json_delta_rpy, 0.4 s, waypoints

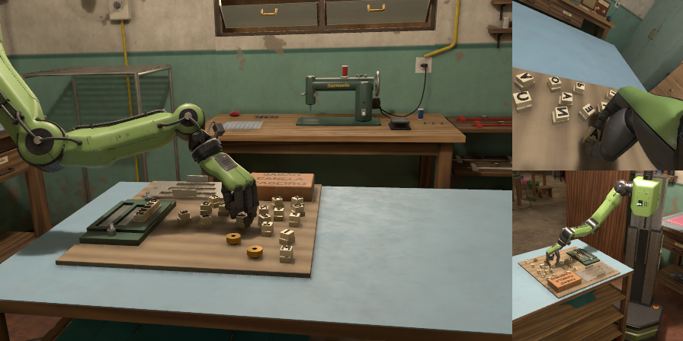R 583 -451 36, 9 5 -99, 51 -86 0, 15, tips 15 26 124, 15 68 126, 6 44 74, -10 41 66. Base. Camera 296 -1374 407, 32 91 -27, 94 -34 -3

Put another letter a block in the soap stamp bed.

{"arm": {"position": {"x": 0.8, "y": -0.2, "z": 16.8}, "rotation": {"roll": -2.4, "pitch": 4.3, "yaw": 5.9}, "thumb": {"thumb_x": -0.7, "thumb_y": -0.5, "thumb_z": 0.0}, "index": {"index_x": -0.6, "index_y": 0.4, "index_z": -0.1}, "middle": {"middle_x": -0.1, "middle_y": 0.1, "middle_z": 0.2}, "ring": {"ring_x": 0.0, "ring_y": 0.0, "ring_z": 0.1}}}
